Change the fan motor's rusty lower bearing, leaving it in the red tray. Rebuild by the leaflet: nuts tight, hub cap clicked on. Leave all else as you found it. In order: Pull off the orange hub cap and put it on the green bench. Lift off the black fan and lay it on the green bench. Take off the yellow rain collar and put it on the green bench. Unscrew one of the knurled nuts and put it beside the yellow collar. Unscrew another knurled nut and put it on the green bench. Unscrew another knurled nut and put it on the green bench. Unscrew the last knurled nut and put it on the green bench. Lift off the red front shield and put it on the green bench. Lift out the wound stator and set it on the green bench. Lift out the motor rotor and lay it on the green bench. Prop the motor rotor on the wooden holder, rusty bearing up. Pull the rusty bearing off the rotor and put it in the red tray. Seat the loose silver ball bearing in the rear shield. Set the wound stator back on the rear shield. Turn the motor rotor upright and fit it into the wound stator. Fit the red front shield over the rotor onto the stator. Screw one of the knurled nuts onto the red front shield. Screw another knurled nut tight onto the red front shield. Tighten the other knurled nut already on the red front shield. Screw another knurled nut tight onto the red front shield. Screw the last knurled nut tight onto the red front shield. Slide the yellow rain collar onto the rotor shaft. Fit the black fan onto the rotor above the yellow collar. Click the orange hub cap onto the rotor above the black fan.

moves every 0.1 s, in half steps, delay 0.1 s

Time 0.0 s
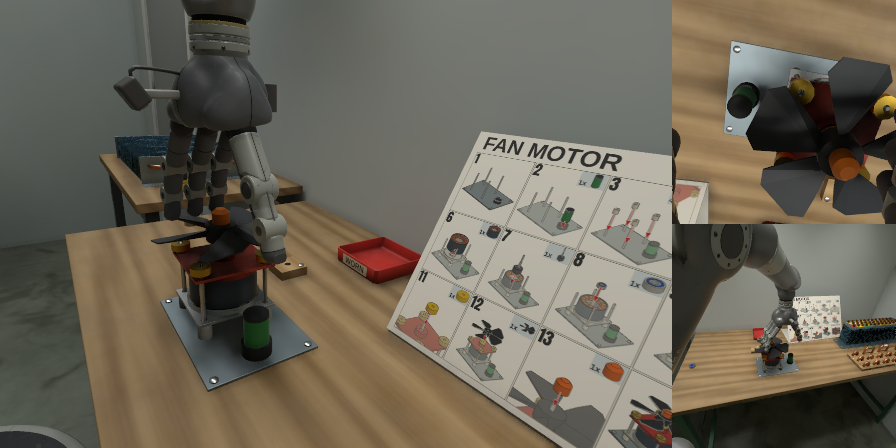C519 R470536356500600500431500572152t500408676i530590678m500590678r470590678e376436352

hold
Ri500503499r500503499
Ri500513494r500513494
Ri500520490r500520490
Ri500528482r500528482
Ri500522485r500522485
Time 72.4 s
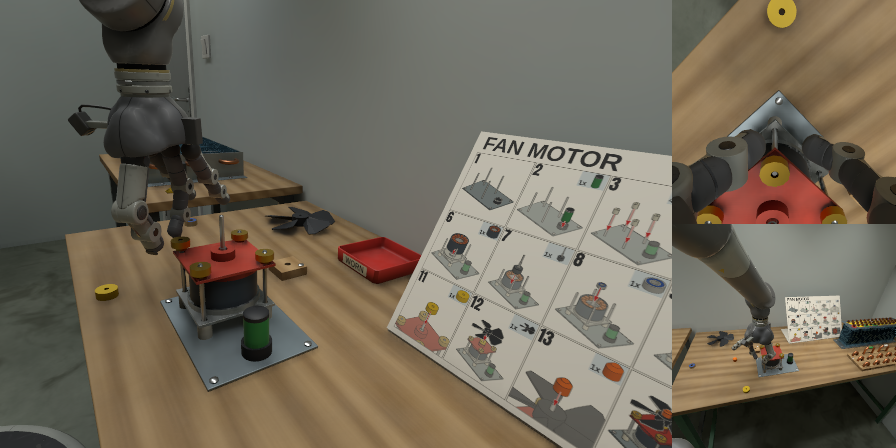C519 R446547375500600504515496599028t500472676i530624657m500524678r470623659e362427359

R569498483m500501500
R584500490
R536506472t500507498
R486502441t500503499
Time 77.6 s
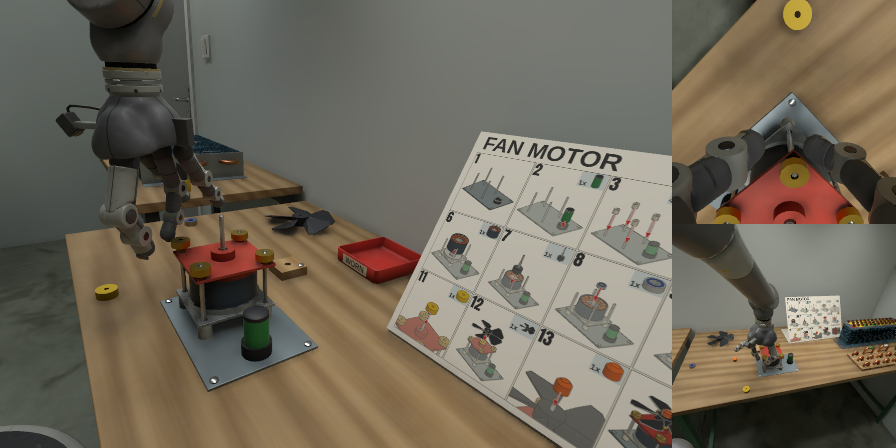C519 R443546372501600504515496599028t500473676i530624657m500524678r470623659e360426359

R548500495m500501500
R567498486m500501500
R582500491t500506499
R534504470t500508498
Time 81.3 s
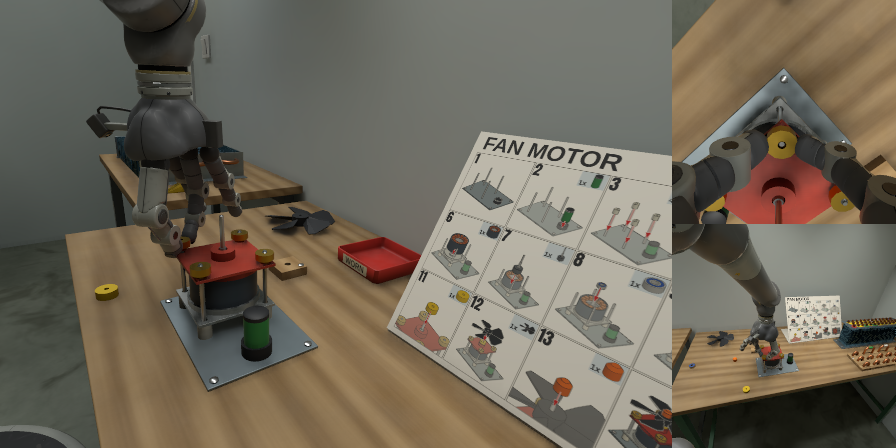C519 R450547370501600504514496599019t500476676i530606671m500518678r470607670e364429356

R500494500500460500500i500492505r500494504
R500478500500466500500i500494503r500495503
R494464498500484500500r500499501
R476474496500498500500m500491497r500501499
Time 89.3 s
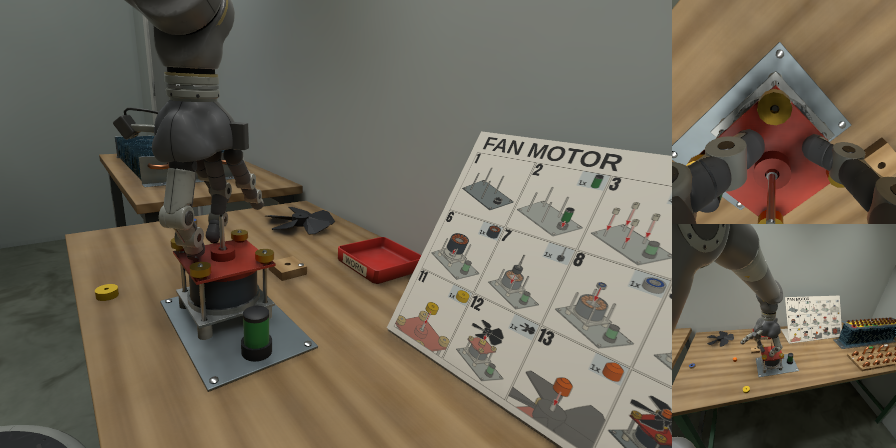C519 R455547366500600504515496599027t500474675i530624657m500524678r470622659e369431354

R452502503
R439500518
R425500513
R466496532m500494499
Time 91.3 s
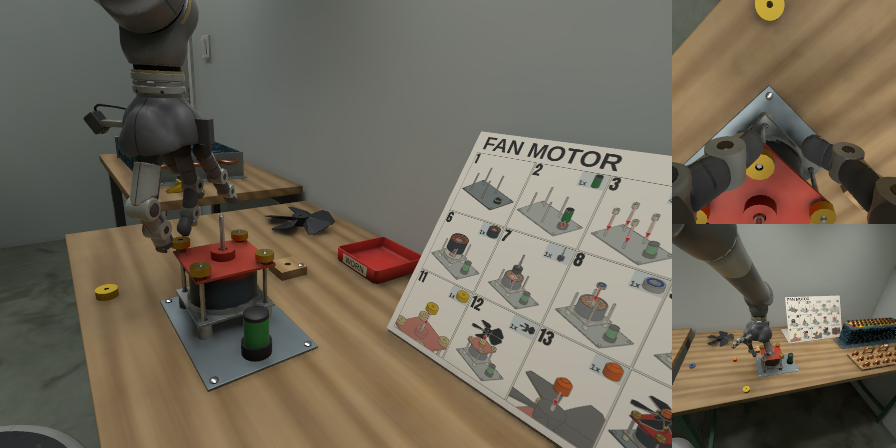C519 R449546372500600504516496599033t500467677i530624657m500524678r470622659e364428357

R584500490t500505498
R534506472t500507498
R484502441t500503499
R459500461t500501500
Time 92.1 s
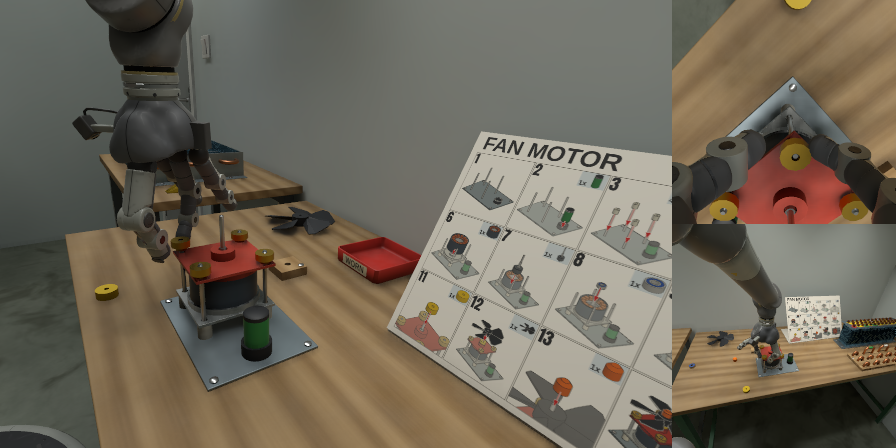C519 R442547367501600504515496599029t500474676i530624657m500526678r470622659e359426357

Rm500498500
hold
hold
R512498535
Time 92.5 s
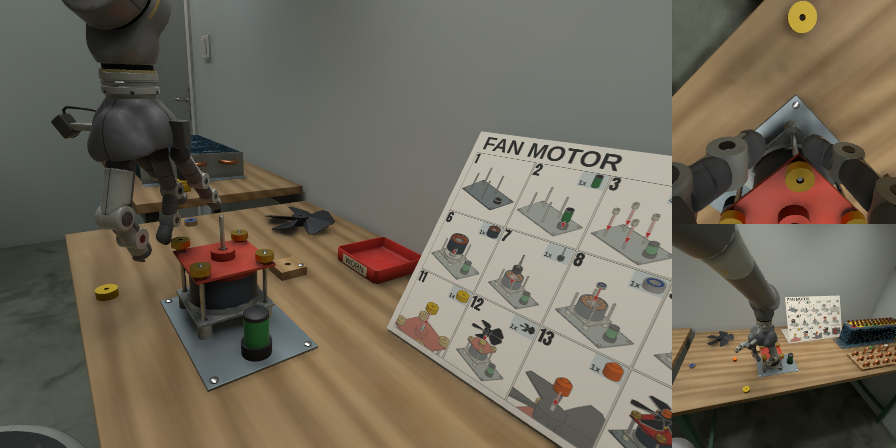C519 R442547368501600504515496599028t500474676i530624657m500524678r470622659e357425358

R528496562
R541496537e534516492
R548498495
R569498483
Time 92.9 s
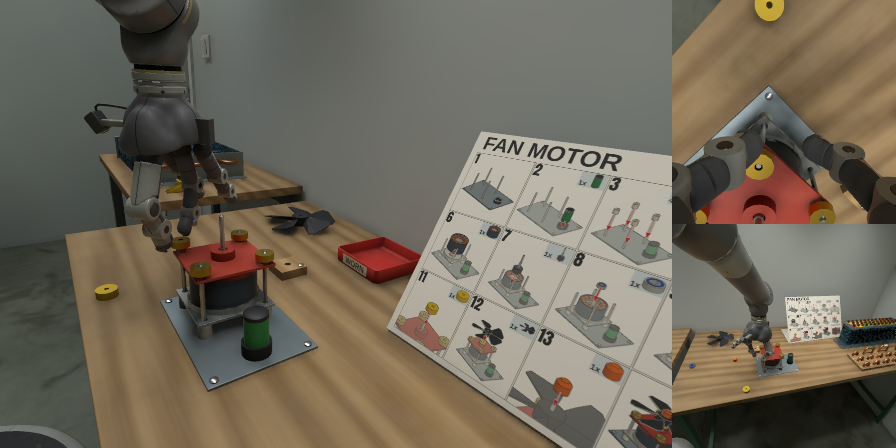C519 R447546373499600504516496599033t500468677i530624657m500524678r470622659e364428357

R582500491
R534506472502498500500t500507498
R486502439t500503499
R459500461t500501500
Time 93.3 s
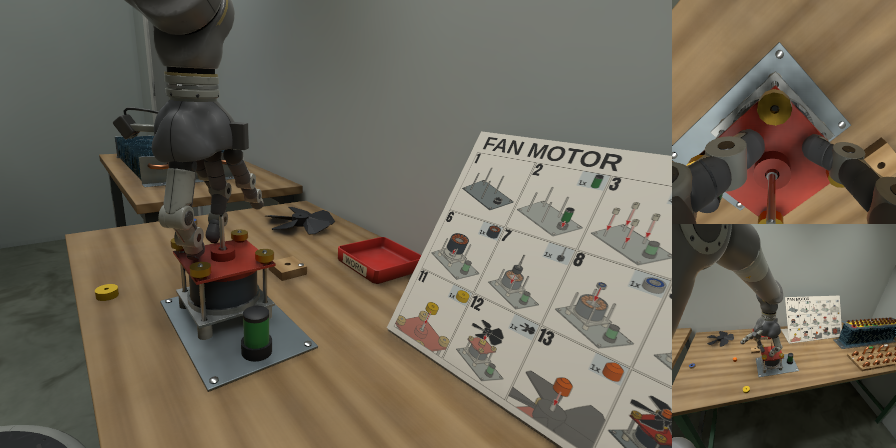C519 R454547365500600505515495599027t500474676i530624657m500524678r470622659e369432353

R450500505
R439500518
R429502511
R468496532m500495499
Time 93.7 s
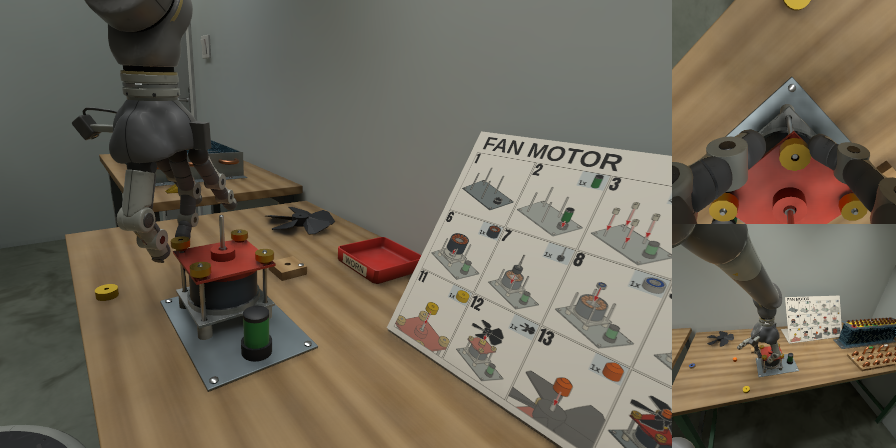C519 R443547368501600505515495599029t500474676i530624657m500526679r470622659e359426357

R514496559
R540498535m500499500
R548500495
R569498485
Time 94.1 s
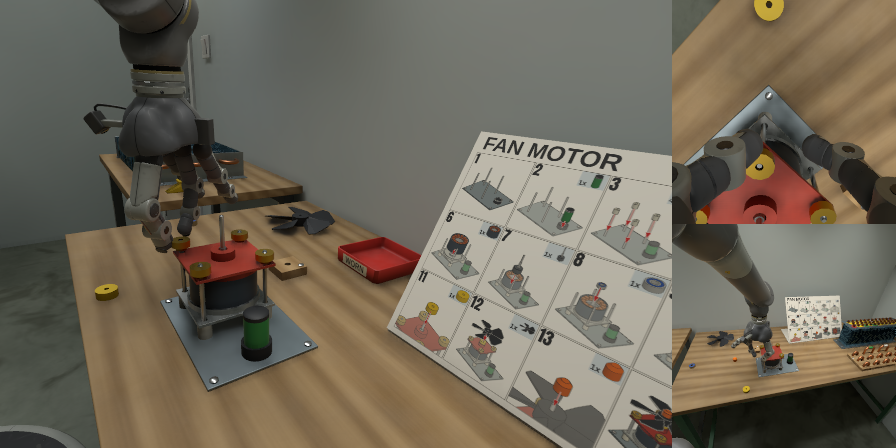C519 R450546372500600504516496599034t500467677i530624657m500524678r470622659e364428357

R582500491
R534504470t500508498m500501500
R486500441t500503499
R459500463
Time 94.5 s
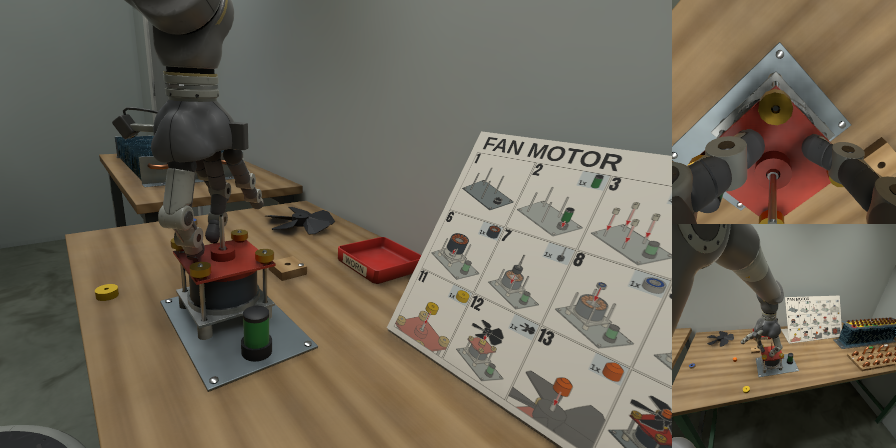C519 R454547365500600505515495599027t500474676i530624657m500525678r470622659e369431354

R452502505t500499500e462478504
R439500516e455476513
R429500511m500495499
R468496532
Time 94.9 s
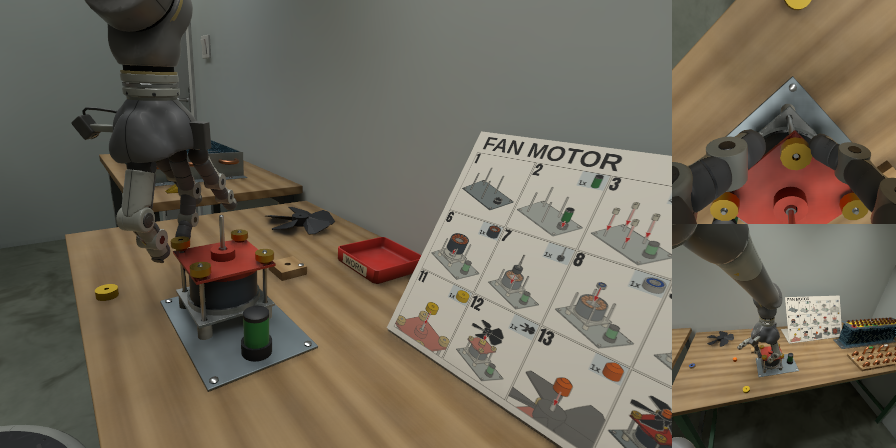C519 R443547368501600505515495599030t500473676i530624657m500526679r470622659e359426356

R512498559
R538500536m500499500
R548500495m500501500
R569498485t500502500
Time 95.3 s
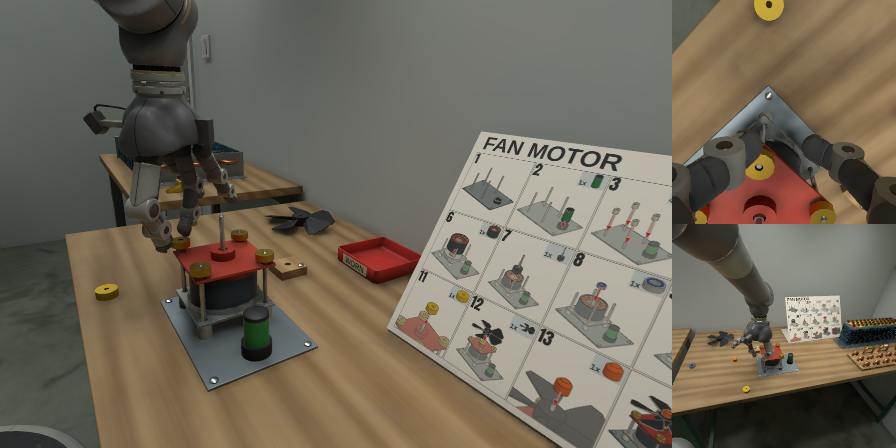C519 R447547373499600504516496599033t500468677i530624657m500524678r470622659e364428357

R582498491t500506499
R534504470t500508498
R486502439t500504499
R459500463t500501500m500499500
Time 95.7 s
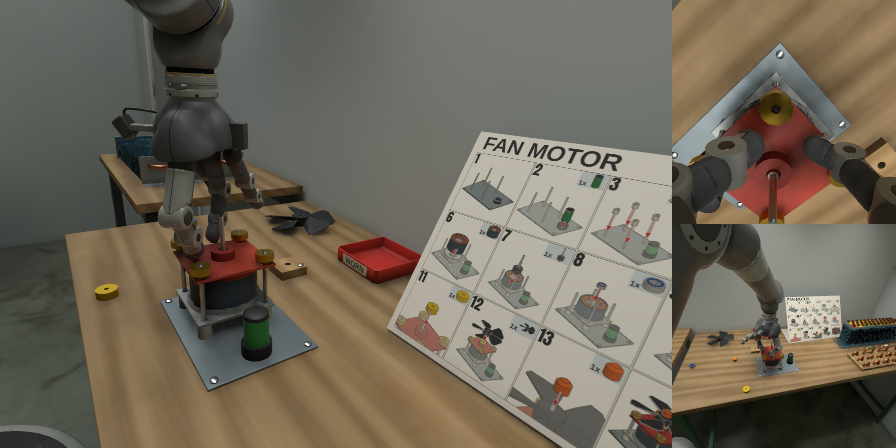C519 R454547365500600505515495599028t500474676i530624657m500525678r470622659e369432353

R452500505
R439500518t500499500
R427502511
R468496532m500494498
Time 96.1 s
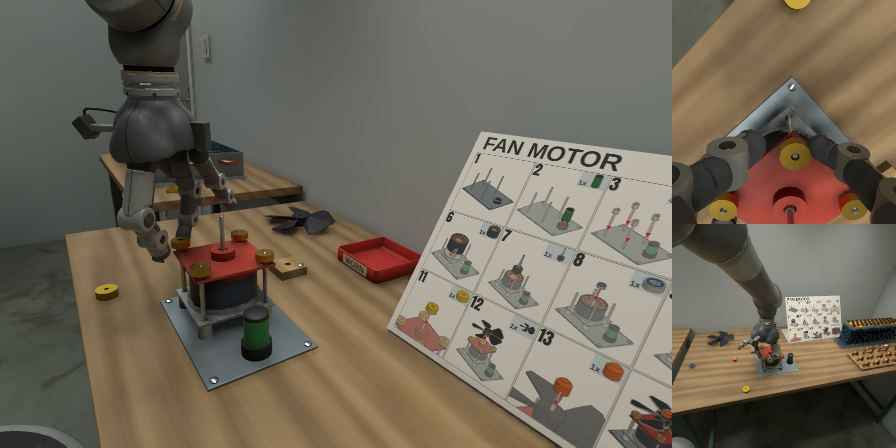C519 R442547368501600505515495599029t500473676i530624657m500525679r470622659e359426357

R514496561m500498499e516506507
R541498537e536516492
R548500493m500501500
R569498483t500502500
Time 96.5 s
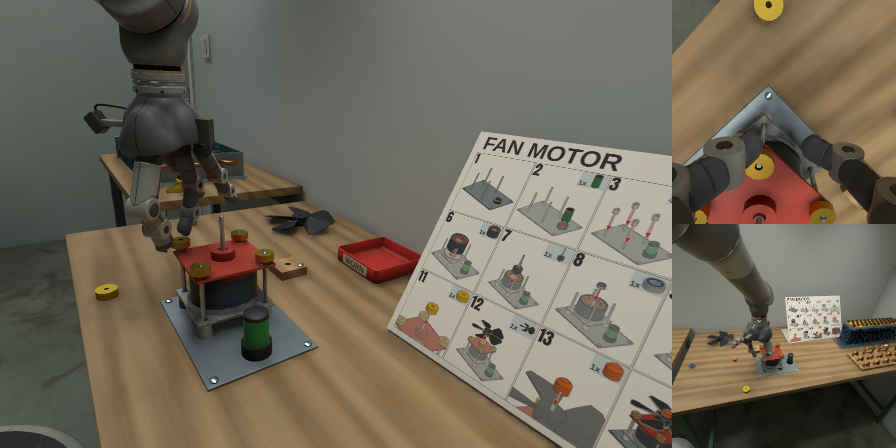C519 R447546373499600504516496599033t500468677i530624657m500524678r470622659e364428356

R582500491t500506499
R534504472t500508498
R486500441t500503499
R459500461t500501500
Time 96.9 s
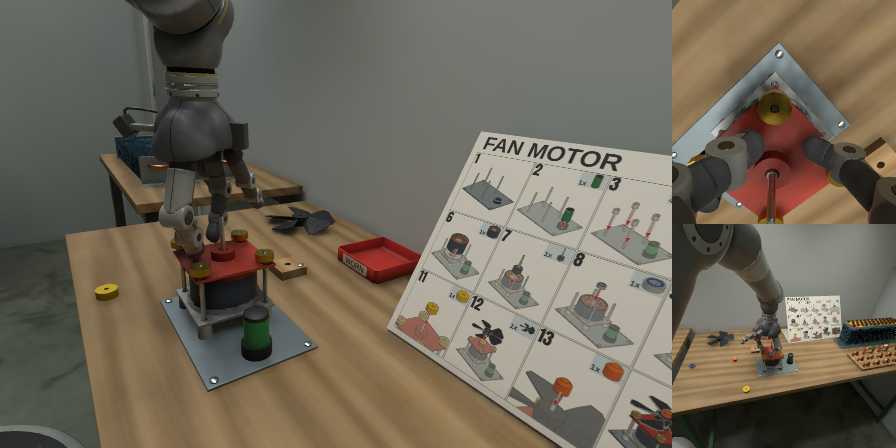C519 R454547365500600505515495599027t500474675i530624657m500525678r470622659e369432353

R450502503
R439500516
R427500513m500495499
R468496532m500493499
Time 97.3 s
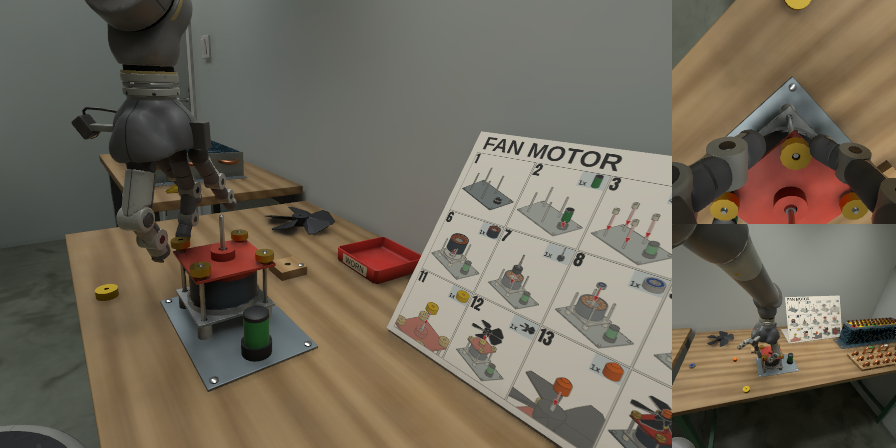C519 R443547368501600505515495599029t500474676i530624657m500526678r470622659e359426356

R514498559m500498500
R540500535
R548500497
R569498485
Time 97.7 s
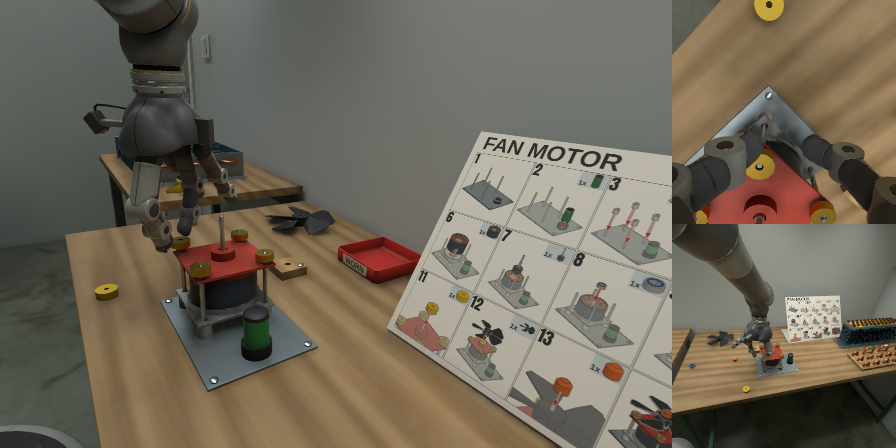C519 R450546372500600504516496599034t500467677i530624657m500524678r470623659e364428357

R584500494e553532478
R538504491t500508498e527518482
R492500472t500503499e491498491
R463498480e470484500
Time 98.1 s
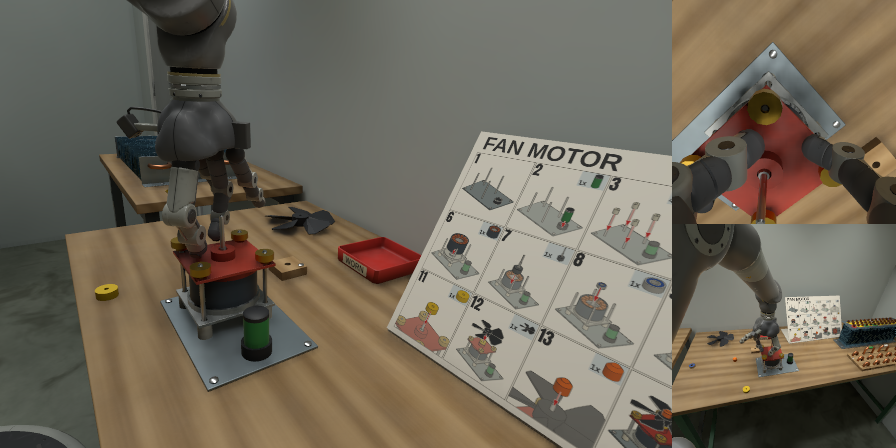C519 R455547369500600505515495599027t500474676i530624657m500524678r470623659e370432353

R456500501t500499500
R470500506
R488500501
hold
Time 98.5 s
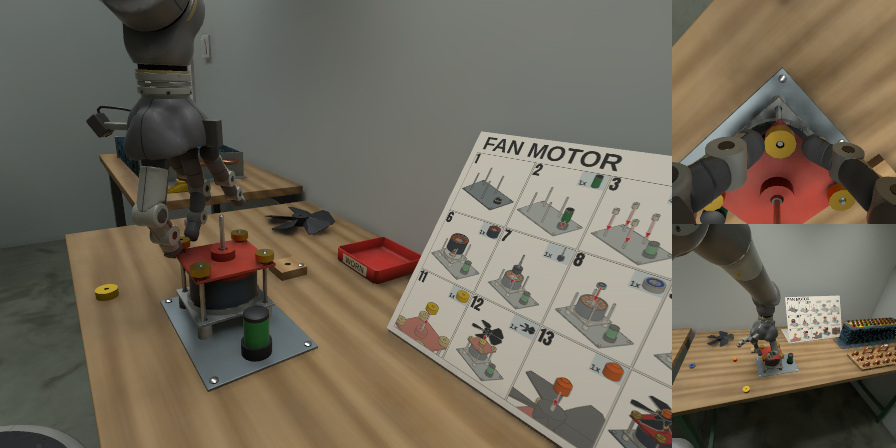C519 R450547370501600505515495599028t500473676i530624657m500524678r470623659e364429355

hold
Rt500504500m500496500r500502498
Rt500505500m500495500
Rm500495500
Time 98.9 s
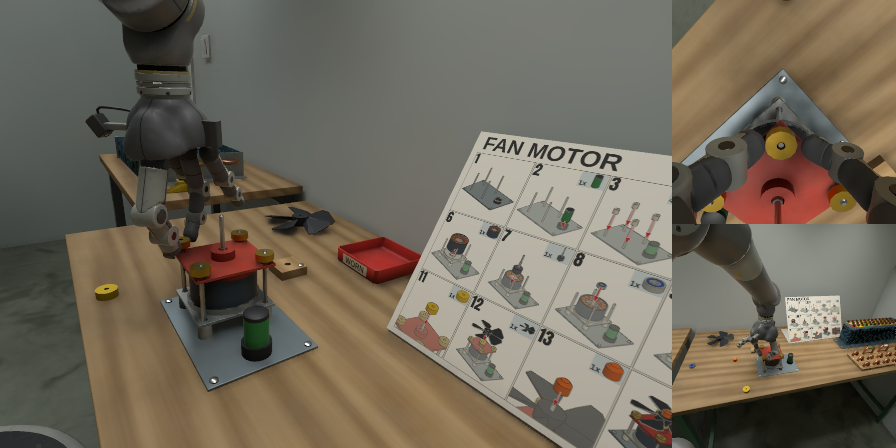C519 R450547370501600505515495599023t500475676i530624657m500521678r470622660e364429355

Rt500499500m500495500
Rt500502499m500498499
Rt500505498i500498502m500493497r500502498
Rt500510497i500494505m500489496r500498502
Rt500512496i500493506m500486495r500494505
Ri500492506r500492506
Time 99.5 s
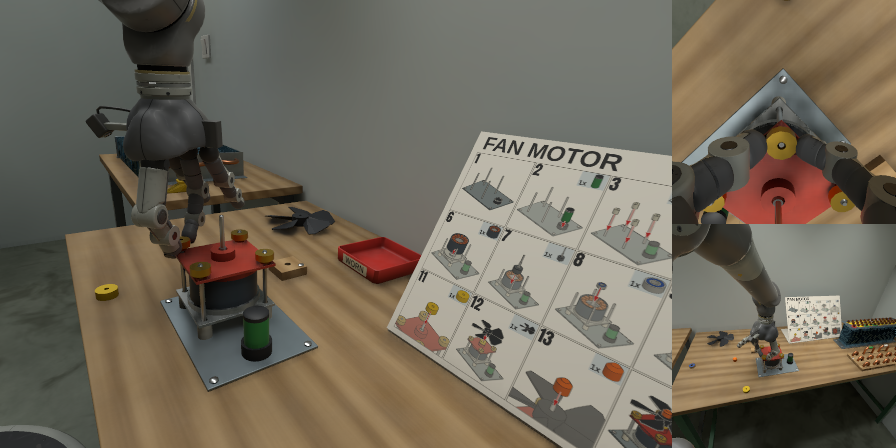C519 R450547370501600505515495599020t500475676i530621660m500519678r470620661e364429355

Ri500492506r500491507
Ri500492506r500493505
Rt500510497i500492505r500493504
Ri500492505r500496502
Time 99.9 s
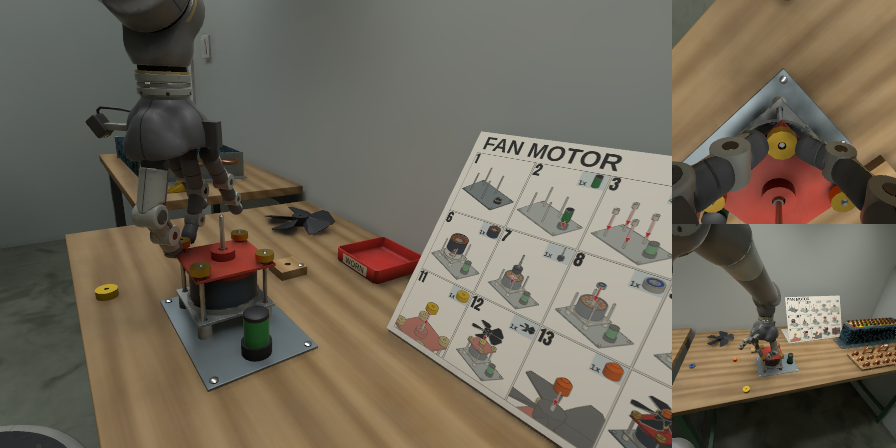C519 R450547370501600505515495599019t500476676i530612667m500518678r470611669e364429355

R500498502500496500500i500492505r500496503
R500498502500476500500i500492505r500493504
R500494500500460500500i500492505r500494503
R500476500500466500500t500509497i500493504m500489496r500501499
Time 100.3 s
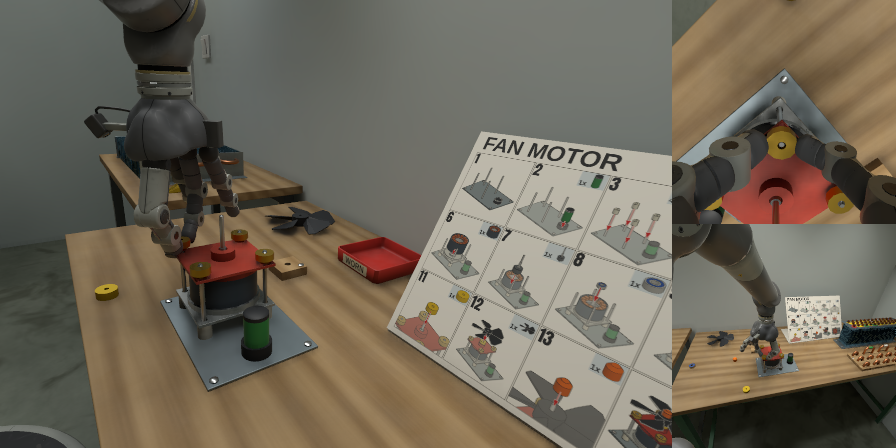C519 R450546370500600505499495600019t500476676i530601673m500519678r470600675e365429354

R494462500500484500500t500507498i500495502m500490496
R476476496500500500500t500505499i500498501m500494498
R457502491500508500500t500503500i500500499m500497500r500509494
R449532487500514500500t500496502i500510494m500507504r500512492
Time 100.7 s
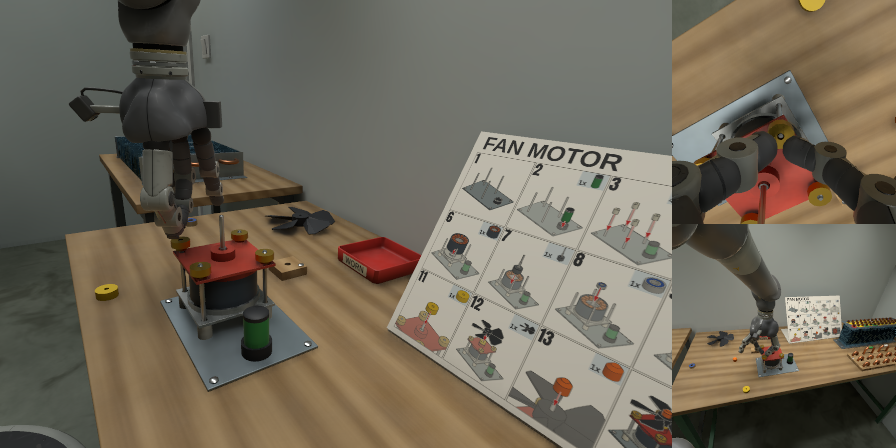C519 R445542369500600505494495600002t500483674i530597676m500509674r470603674e359426356

R465530492500512500500t500501502i500528481m500503504r500522483
R490514499m500501503
R500502500t500503501i500518487m500497501
Rt500504500m500495500
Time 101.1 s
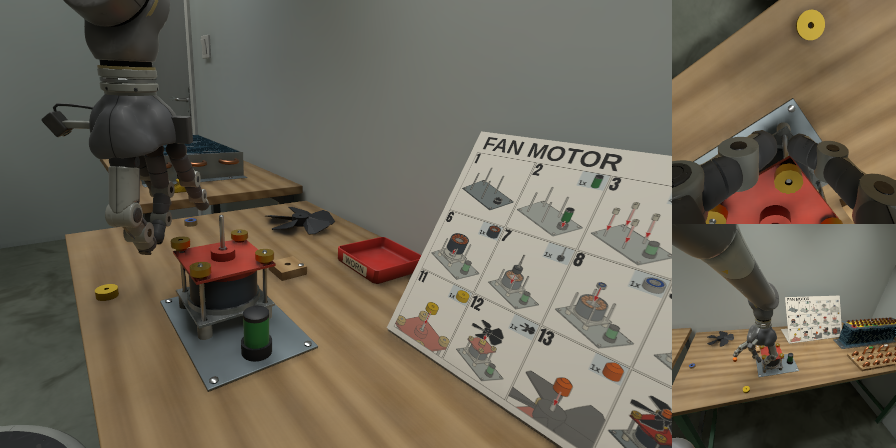C519 R441546368500600505499495600005t500483676i530621660m500512678r470618663e357425356

Rt500499500m500502500r500503497
Rt500491500m500513500r500503497
Rt500487500m500516500
Rr500503497
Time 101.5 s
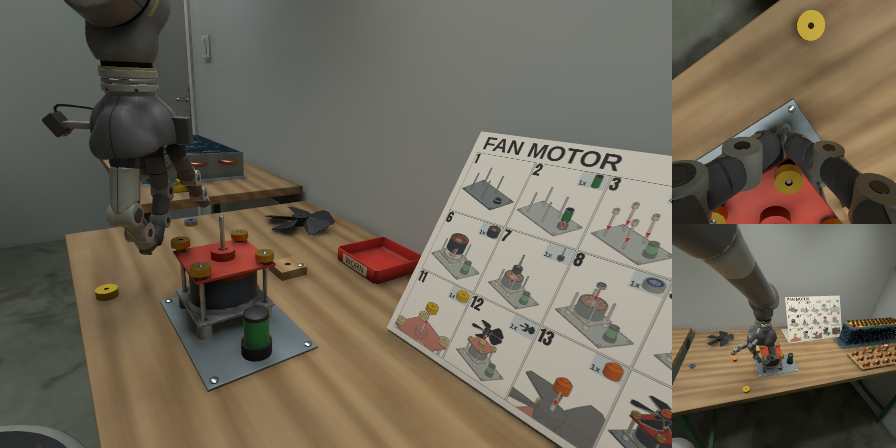C519 R441546368500600505499495600012t500481676i530624657m500516678r470618663e357425356

Rr500503497
Rr500503497
Rr500505496
R507502510500512500500
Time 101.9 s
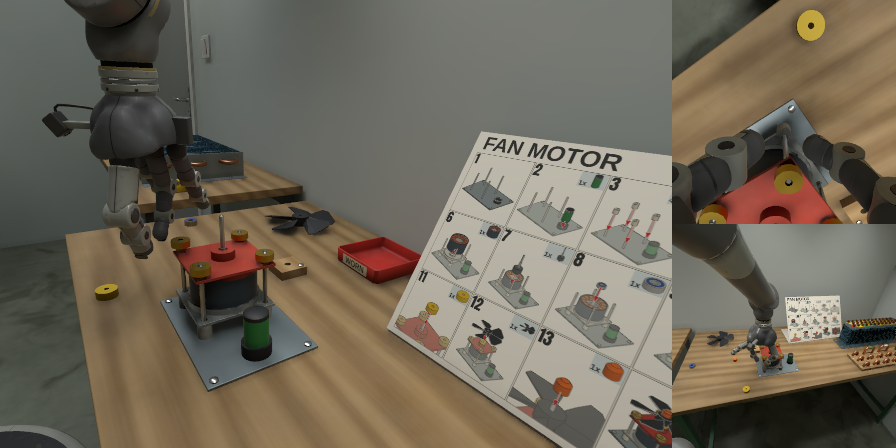C519 R441546368500600505499495600029t500473676i530624657m500525678r470616664e357425356

R517502519500528500500r500505496
R527502516500526500500r500505496
R532502504r500504496
R530504496
